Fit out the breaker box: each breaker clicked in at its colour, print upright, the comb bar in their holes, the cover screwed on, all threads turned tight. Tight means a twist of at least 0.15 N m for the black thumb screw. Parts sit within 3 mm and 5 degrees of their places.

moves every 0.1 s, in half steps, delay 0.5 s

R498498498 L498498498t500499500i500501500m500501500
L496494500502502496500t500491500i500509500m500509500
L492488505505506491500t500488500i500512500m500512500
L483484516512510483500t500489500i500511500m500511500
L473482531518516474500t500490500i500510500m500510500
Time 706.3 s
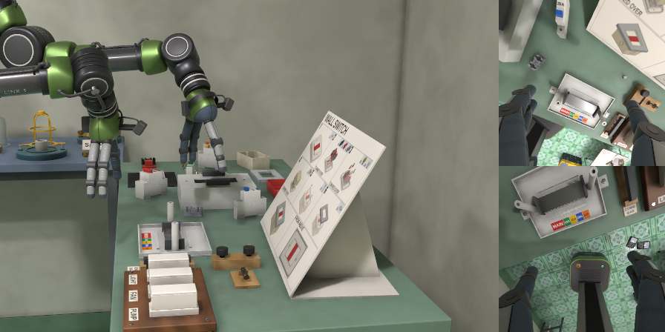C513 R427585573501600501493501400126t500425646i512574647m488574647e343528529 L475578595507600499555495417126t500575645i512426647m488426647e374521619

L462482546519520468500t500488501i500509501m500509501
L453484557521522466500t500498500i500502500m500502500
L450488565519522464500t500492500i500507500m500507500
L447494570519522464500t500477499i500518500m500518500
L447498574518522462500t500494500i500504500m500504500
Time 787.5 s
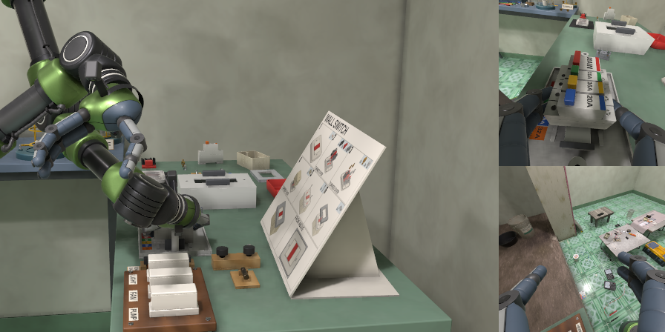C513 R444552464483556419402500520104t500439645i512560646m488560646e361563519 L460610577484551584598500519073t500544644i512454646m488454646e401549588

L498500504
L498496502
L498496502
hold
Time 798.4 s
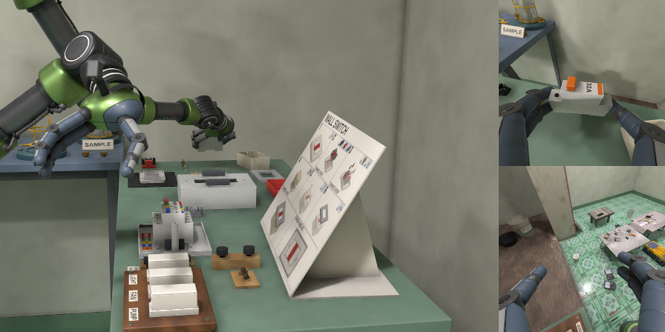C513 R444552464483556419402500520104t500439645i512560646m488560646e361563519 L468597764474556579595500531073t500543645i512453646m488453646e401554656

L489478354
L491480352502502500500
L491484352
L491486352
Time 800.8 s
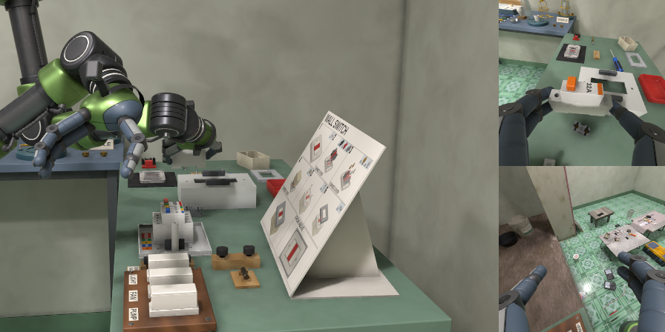C513 R444552464483556419402500520104t500439645i512560646m488560646e361563519 L464583622481555581597501523073t500543645i512453646m488453646e385562617

L491508354498504500500
L490514360
L493536386498502500500
L494558420498502498500
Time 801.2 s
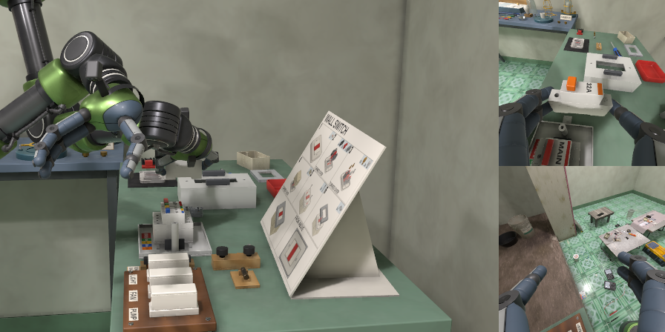C513 R444552464483556419402500520104t500439645i512560646m488560646e361563519 L463583598482555582598501522073t500543645i512453646m488453646e393558604

L496572458
L496570484
L498556496
L498538500498500500500
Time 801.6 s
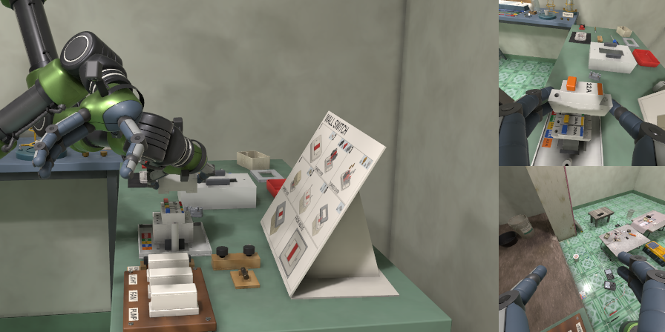C513 R444552464483556419402500520104t500439645i512560646m488560646e361563519 L463586574483555582598501520073t500543645i512453646m488453646e400550589

L498520502
hold
hold
hold
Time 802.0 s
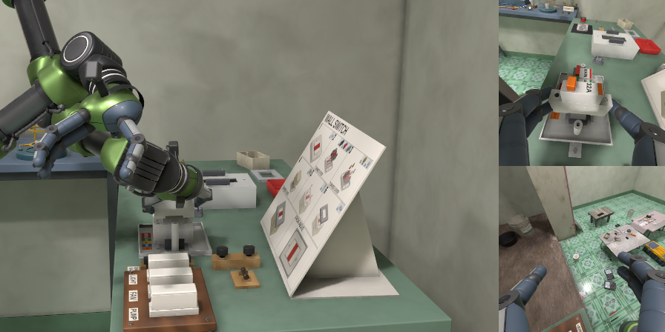C513 R444552464483556419402500520104t500439645i512560646m488560646e361563519 L462597566484555582598500519073t500543645i512453646m488453646e403546583

hold
hold
L498500502
L498500504
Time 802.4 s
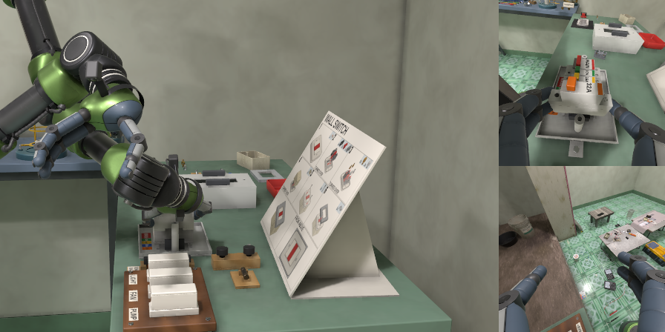C513 R444552464483556419402500520104t500439645i512560646m488560646e361563519 L462601566484555582598501519073t500543645i512453646m488453646e403545583

L499500506
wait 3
L497510506500500496500
L495520511501500494500
L491532511501502490500
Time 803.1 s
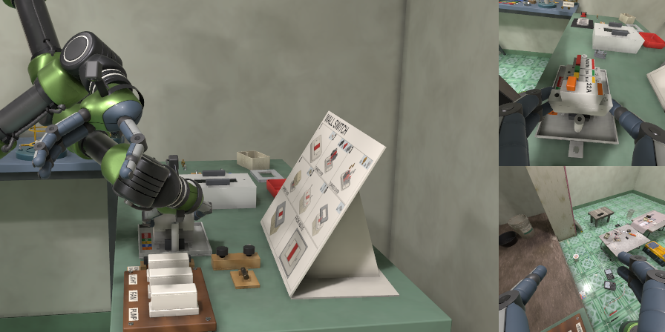C513 R444552464483556419402500520104t500439645i512560646m488560646e361563519 L462601566484555582598501519073t500543645i512453646m488453646e403545583

L491536511503502488500
L493536507501500488500
L494530505
L500518502
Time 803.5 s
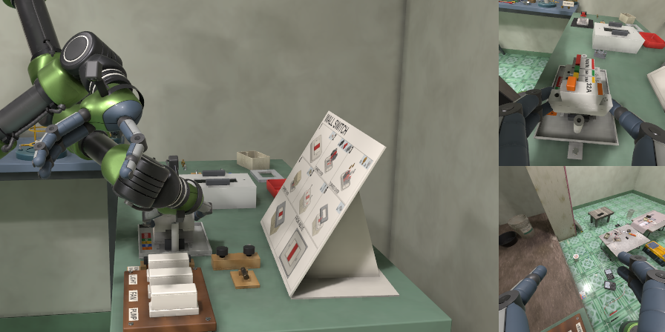C513 R444552464483556419402500520104t500439645i512560646m488560646e361563519 L462602567485555582598499519073t500543645i512453646m488453646e403545583

L502508502500500500500
L506502503498500502500
L506502503499500506500
L506502503497500510500
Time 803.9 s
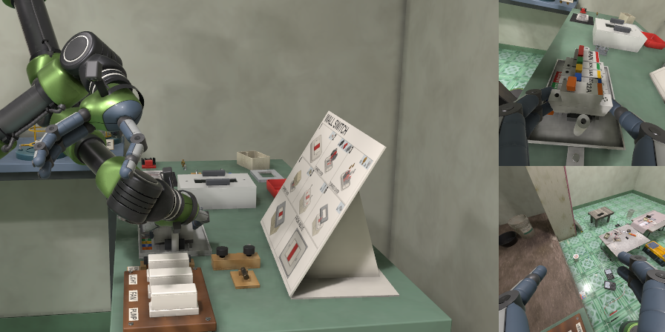C513 R444552464483556419402500520104t500439645i512560646m488560646e361563519 L461608568488555583598493519073t500543645i512453646m488453646e402545583

L504504504497500512500
L501510506
L499518508499500506500
L497524510
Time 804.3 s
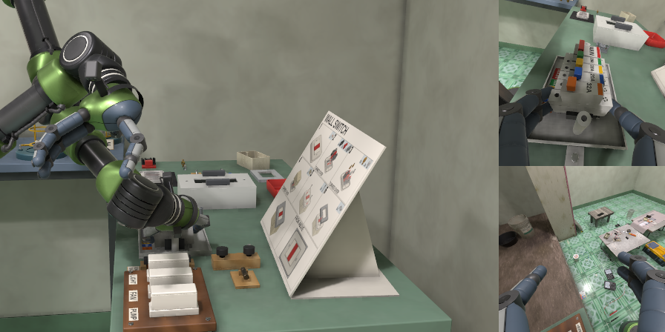C513 R444552464483556419402500520104t500439645i512560646m488560646e361563519 L462609568488555582598494519073t500543645i512453646m488453646e403544582

L497528512
L497528512
L497526512
L497516508
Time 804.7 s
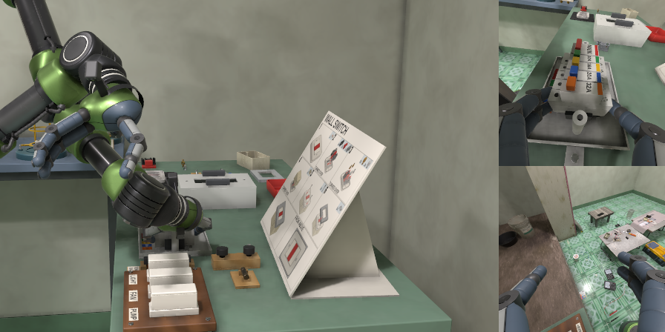C513 R444552464483556419402500520104t500439645i512560646m488560646e361563519 L462610568485555582598499519073t500543645i512453646m488453646e405543581

L497506506
L498500504
L498496502
hold
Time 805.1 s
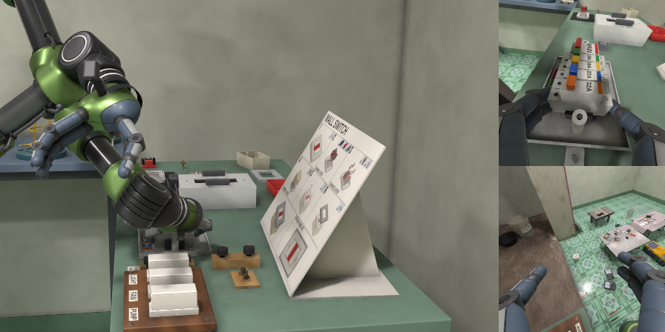C513 R443552464483556419402500520104t500439645i512560646m488560646e361563519 L462610568484555582598500519073t500543645i512453646m488453646e406541580

hold
hold
hold
hold
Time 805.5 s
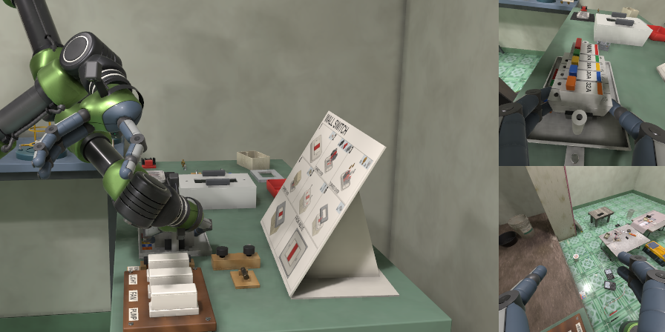C513 R444552464483556419402500520104t500439645i512560646m488560646e361563519 L462610568484555582598501519073t500543645i512453646m488453646e405543581

L498496502t500477496i500520499m500520499
L498494502t500499500i500500501m500500501
L498482502t500501500i500499500m500499500
L498466502t500502500i500498500m500498500
L498432502t500503500i500497500m500497500
L499404506t500510500i500493500m500493500
L505386528t500518501i500486500m500485500
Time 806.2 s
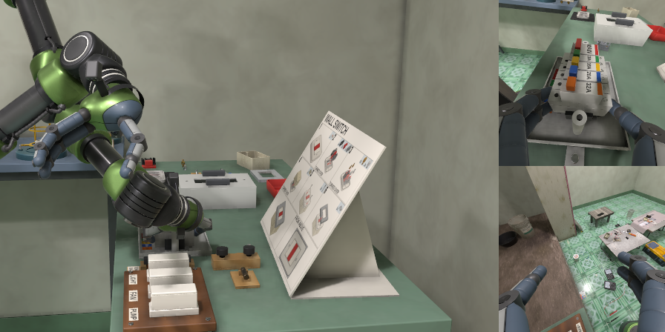C513 R444552464483556419402500520104t500439645i512560646m488560646e361563519 L462610568484555582598501519074t500543645i512452647m488452647e405543581

L511384553t500522501i500479500m500479500
L519402587t500519501
L525422612502500500500t500512499i500490499m500491499
L531448632
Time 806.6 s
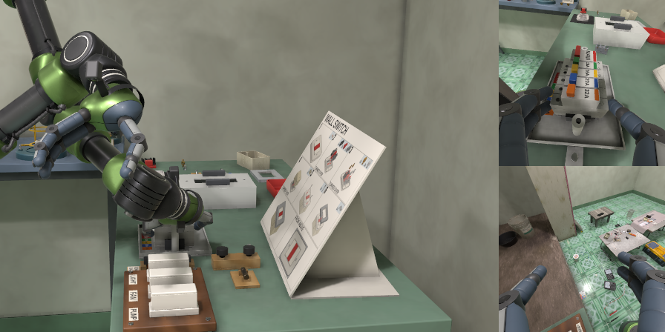C513 R444552464483556419402500520104t500439645i512560646m488560646e361563519 L462603568484556582598500519081t500547645i512449647m488449647e402547585

L534464641t500502500i500499500
L534478643t500501500
L534488643
L534496643
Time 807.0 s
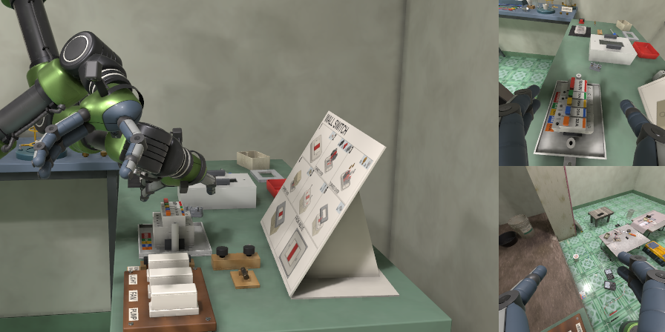C513 R444552464483556419402500520104t500439645i512560646m488560646e361563519 L464586577484556581598501519126t500572646i512427647m488427647e398553595

L534502643
L534508639
L531514630
L524520602
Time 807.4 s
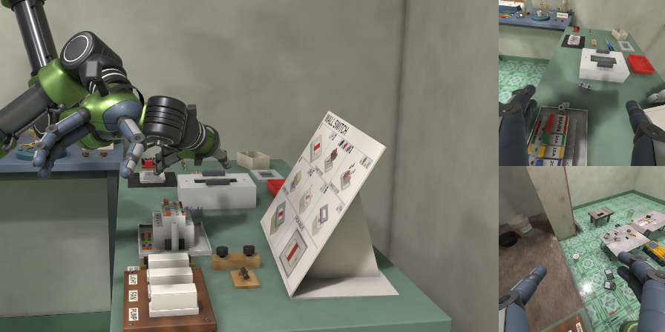C513 R444552464483556419402500520104t500439645i512560646m488560646e361563519 L470580599484556581598501519126t500575645i512425647m488426646e395558607

L515522571
L508516537
L502508516
hold
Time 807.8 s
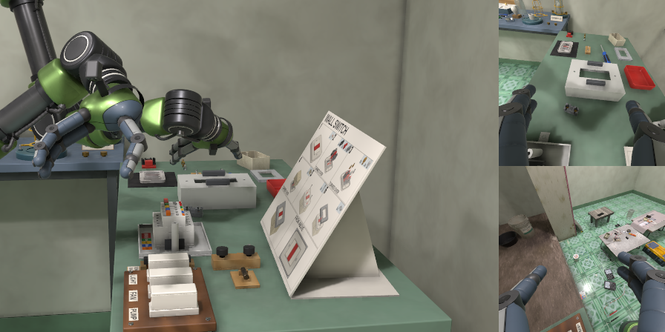C513 R444552464483556419402500520104t500439645i512560646m488560646e361563519 L476580623484556581598501519126t500575645i512426647m488426646e392560616

hold
hold
hold
hold
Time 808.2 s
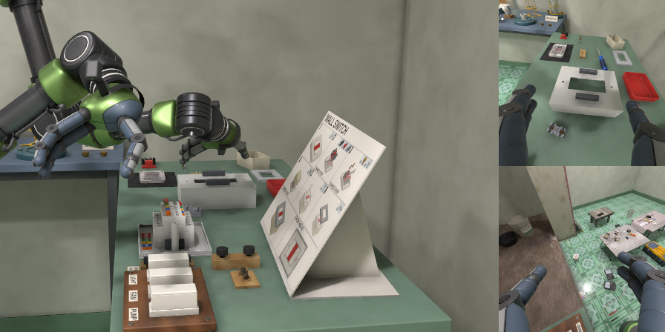C513 R444552464483556419402500520104t500439645i512560646m488560646e361563519 L479583634484555582598500519126t500575645i512426647m488426646e391561619

hold
L498500498
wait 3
R498498500 L498498500
R498490500e502492500 L498490500e502492500
R498478500e502478500 L498478500e502478500
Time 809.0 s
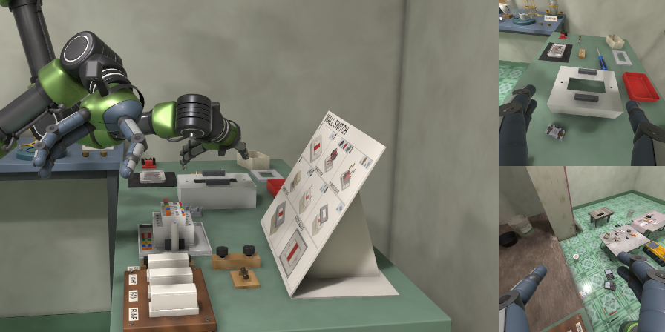C513 R444552464483556419402500520104t500439645i512560646m488560646e361563519 L479584634484555582598500519126t500575645i512426647m488426646e391561619

R498460500e502462500 L498460500e502462500
R498444500e504450500 L496444502e502450500
R498434500e508444499 L496434502e502444500
R496434500e508442499 L496434502e502444500
R496438502e504444500 L498438500e504444500
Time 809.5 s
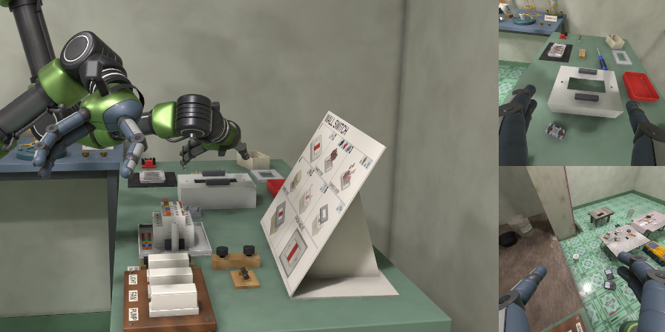C513 R444551464483556419402500520104t500439645i512560646m488560646e361562519 L479583634484555582598500519126t500575645i512426647m488426646e391560619

R498444502e502446500 L498444500e502444500
R498444500e502444500 L500444500e502444500
R498444500e502444500 L498444500e502444500
R498444500e502444500 L498444500e502444500
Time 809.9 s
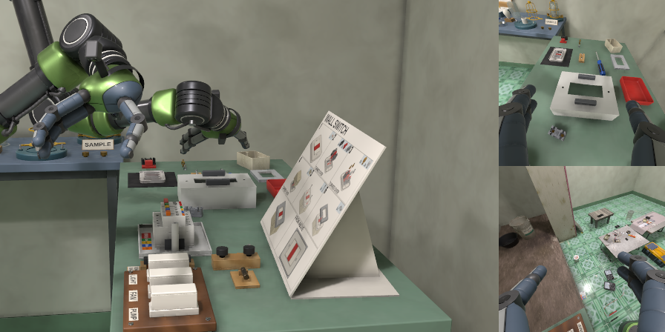C513 R444543464484556419402500520104t500439645i512560646m488560646e362554519 L478574634484555582598500519126t500575645i512426647m488426646e390552619

R498446500e502444500 L498444500e502444500
R498450500e498446500 L498450500e502444500
R496460500e494450501 L498460500e500448500
hold
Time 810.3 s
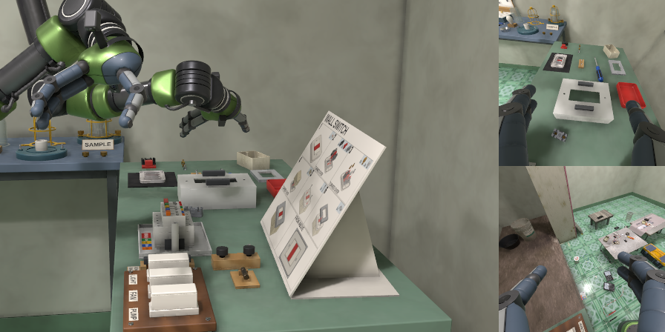C513 R444533464483556419402500520104t500439645i512560646m488560646e362544519 L478565634484555582598500518126t500575645i512426647m488426646e391542619

hold
hold
hold
R502486518506496497500 L497480506500496500500
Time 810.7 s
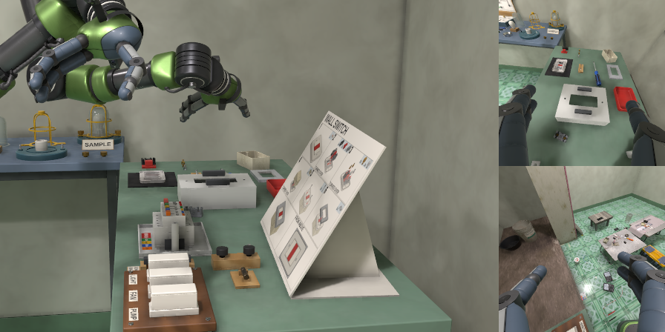C513 R444524464483556419402500520104t500439645i512560646m488560646e361535519 L479556634484555582598500518126t500575645i512426647m488426646e391533619

R506474538512492497500 L496464517500494500500
R513464571518490494500 L492454543500486500500
R520462601520488494500 L487454572500482500500
R524468622521486494500 L483464594500478500500
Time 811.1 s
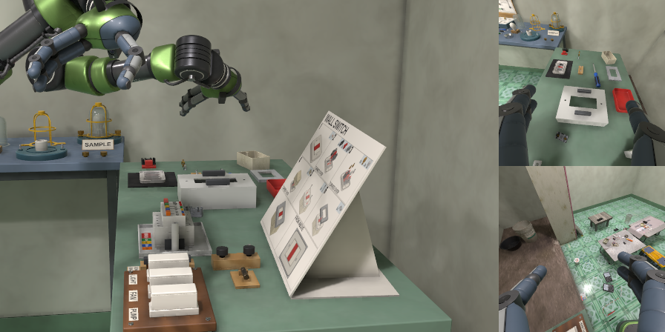C513 R444523464483556419402500520104t500439645i512560646m488560646e361534519 L478554634485555582598500518126t500575645i512426647m488426646e390532619

R527474634521486494500 L480478604500476500500
R528486638521488494500 L480494606500476500500
R528496636522488496500 L480506600500476500500
R527512634522488496500 L484514578502480500500
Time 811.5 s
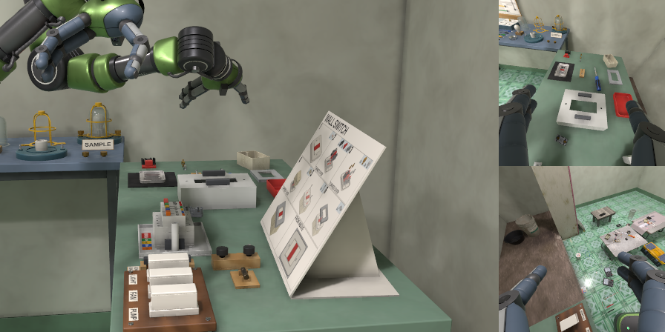C513 R446518473489563423401501515104t500439645i512560646m488560646e364533520 L477548639479555581597500525126t500575645i512426647m488426646e392531619

R527524630522488496500 L489516553502484500500
R525542626520490496500 L493512527
R524556618518490498500
R521574608518490498500
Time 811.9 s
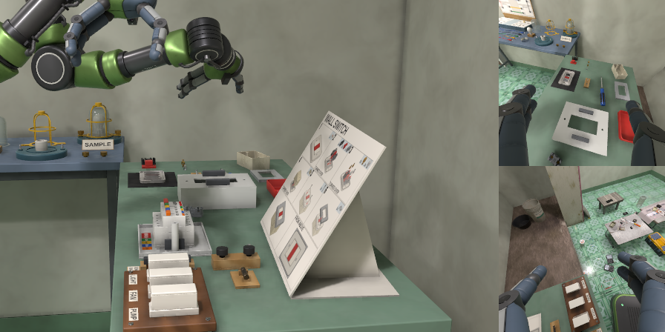C513 R451516496497571430400503508104t500439645i512560646m488560646e370532524 L474546656469556577593501537126t500575645i512426647m488426646e392531623

R520590599518490498500
R516604585516490498500
R514614575514492499500
R510622561512492499500
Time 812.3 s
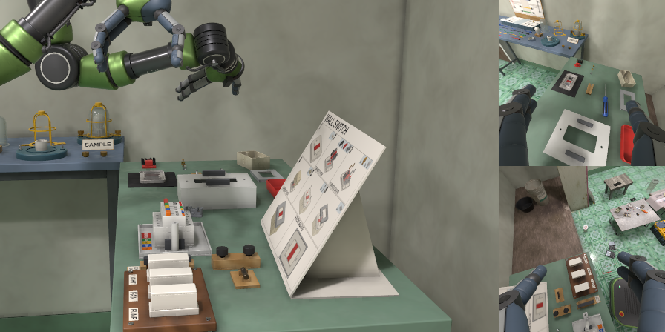C513 R456522517502579438400504502104t500439645i512560646m488560646e372531529 L473549663463555575590500544126t500575645i512426647m488426646e393531625

R509628551512494499500
R506632542510494499500
R505634534510496497500
R503638526508496497500
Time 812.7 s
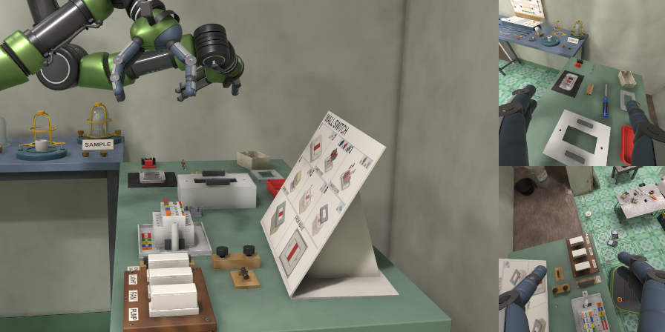C513 R459538532505584445400504497104t500439645i512560646m488560646e369532530 L473549663463555575590500544126t500575645i512426647m488426646e393531625

R502638520508496497500
R500638516506496499500
R499638512506496499500
R499634508506496499500
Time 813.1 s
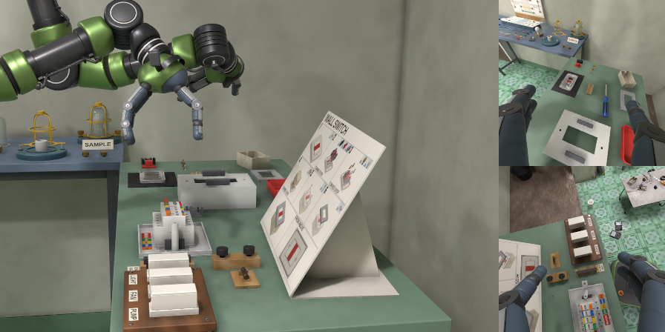C513 R461560540507586450400505494104t500439645i512560646m488560646e364533529 L473549663463555575590500544126t500575645i512426647m488426646e393531625

R498628504
R498602502504498500500
R498574502
R498540500
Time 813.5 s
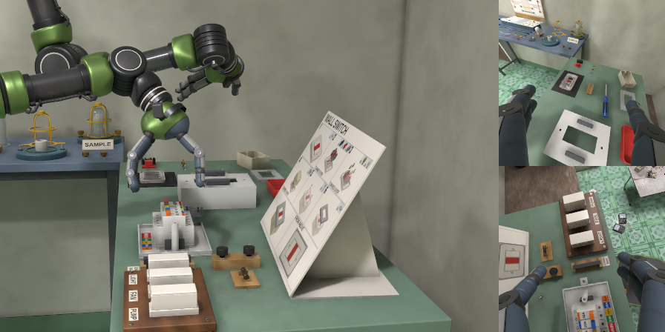C513 R461583544508588453400506493104t500439645i512560646m488560646e363533528 L473549663463555575590500544126t500575645i512426647m488426646e393531625

R498518500
hold
hold
hold
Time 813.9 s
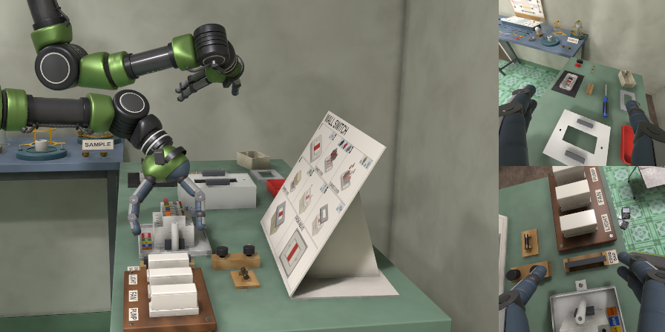C513 R462601544509589455401506492104t500439645i512560646m488560646e364532529 L473549663463555575590500544126t500575645i512426647m488426646e393531625

hold
hold
hold
L498498498
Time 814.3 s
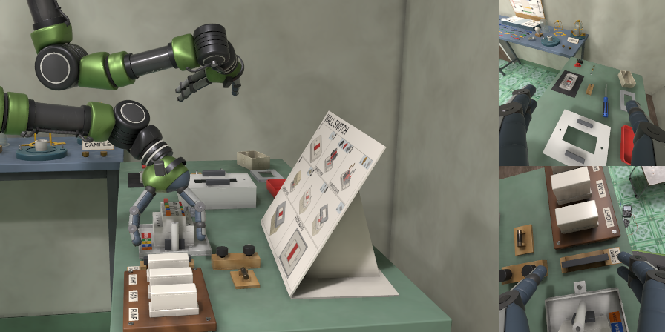C513 R462604545509589455401506491104t500439645i512560646m488560646e365532529 L473549663463555575590500544126t500575645i512426647m488426646e393531625

hold
hold
R498508498
R496518498502498500500
R496532496 L498498498
R496540496
R496540496500498498500
R496534496
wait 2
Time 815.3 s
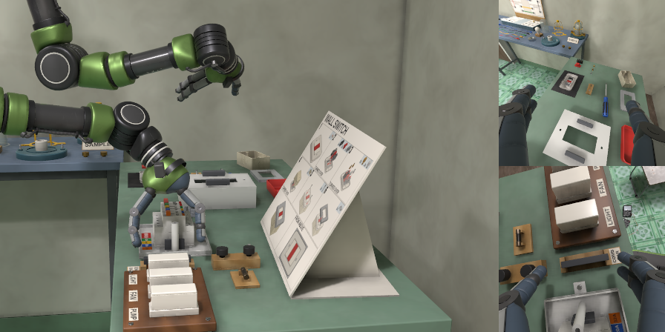C513 R461605544509589455401506491104t500439645i512560646m488560646e365532529 L473549663463555575590500544126t500575645i512426647m488426646e393531625

hold
R498500500
hold
hold
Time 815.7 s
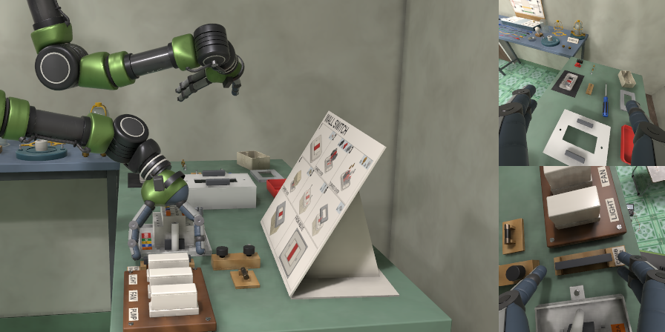C513 R461612544510589456401506490104t500439645i512560646m488560646e366532530 L473549663463555575590500544126t500575645i512426647m488426646e393531625

Rt500513500i500481500
Ri500478500
Rt500510500i500482500
Rt500505500i500483499
Rt500508500i500474498
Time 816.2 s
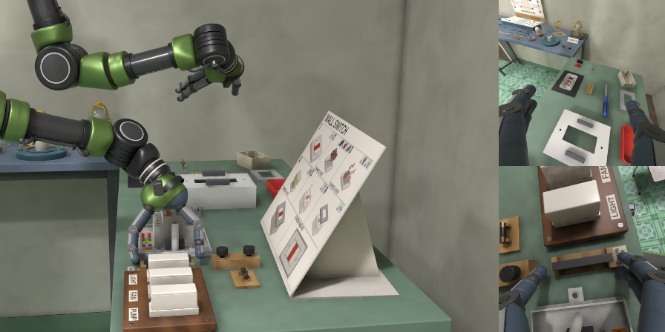C513 R461613544510589456401506490104t500439645i512560646m488560646e366532530 L473549663463555575590500544126t500575645i512426647m488426646e393531625

Rt500511500
Rt500513500
Rt500516500
Rt500519500
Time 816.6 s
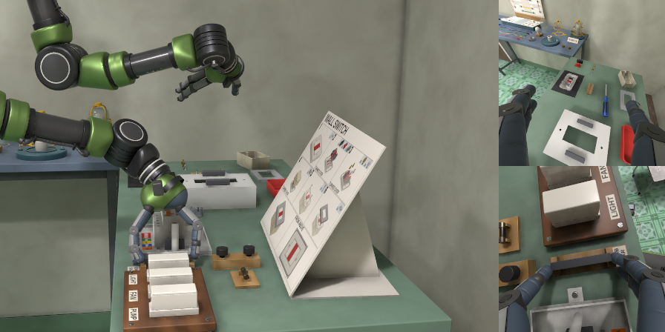C513 R461613544510589456401506490089t500448645i512548647m488560646e366532530 L473549663463555575590500544126t500575645i512426647m488426646e393531625

Rt500520500
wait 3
R498486498
R498470498
R496446498501496492500
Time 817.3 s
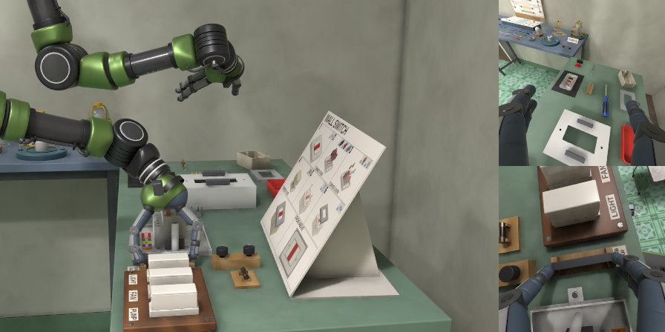C513 R461613544510589456401506490086t500451646i512549647m488560646e366532530 L473549663463555575590500544126t500575645i512426647m488426646e393531625

R494430499504492483500
R490426501505486473500
R490430505505480465500
R489438509504476461500
R487444513502470462500
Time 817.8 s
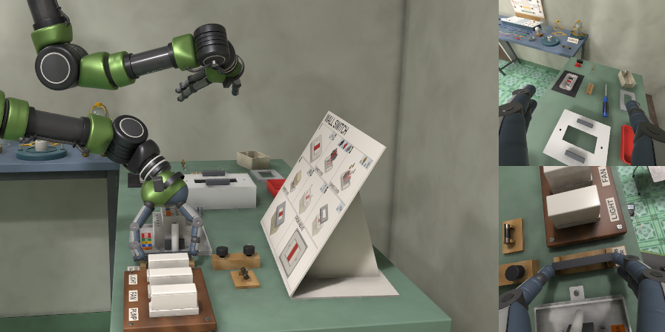C513 R461609544511589456401507489086t500451646i512549647m488560646e365532529 L473549663463555575590500544126t500575645i512426647m488426646e393531625

R488450517502466464500
R486458521501464466500
R484464526499462468500
R485468528499460470500
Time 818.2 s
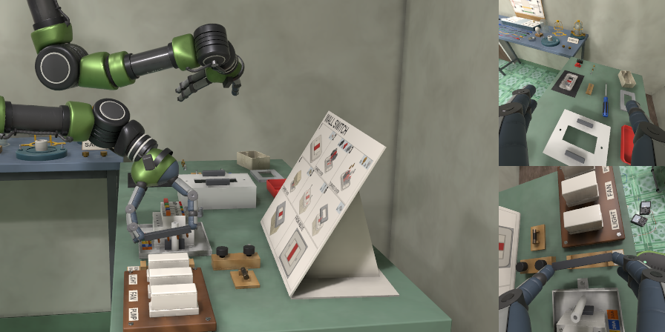C513 R461597545531587461405525480086t500451646i512549647m488560646e353534523 L473549663463555575590500544126t500575645i512426647m488426646e393531625

R483474530497456474500
R483476532496454478500
R481482536494454482500
R483486536495454486500
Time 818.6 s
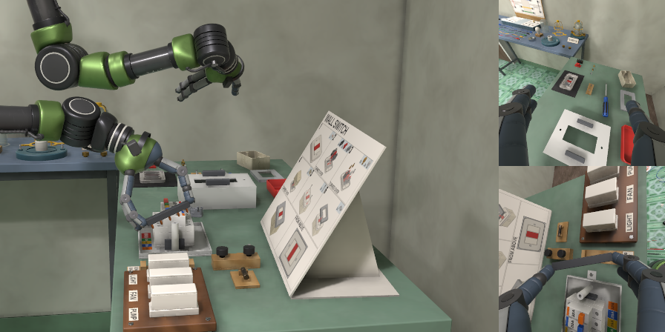C513 R459590548554579470417543463086t500451646i512549647m488560646e341534517 L473549663463555575590500544126t500575645i512426647m488426646e393531625

R485494530493462493500 L498498500
R488496525495470494500
R492492521495476494500
R494492519497478494500
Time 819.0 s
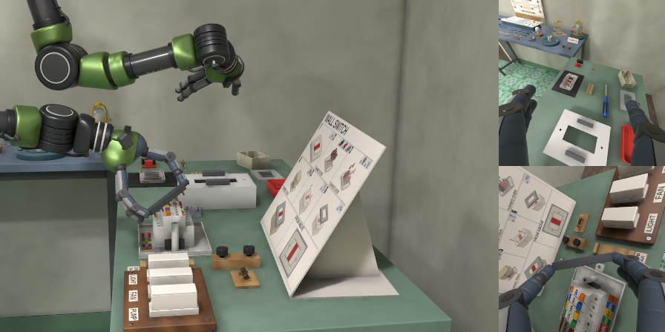C513 R457585554570570484436552444086t500451646i512549647m488560646e334533512 L473549663463555575590500544126t500575645i512426647m488426646e393531625

R492496519496476498500
R488500525492470503500
R487502531486462505500
R485504536483458508500
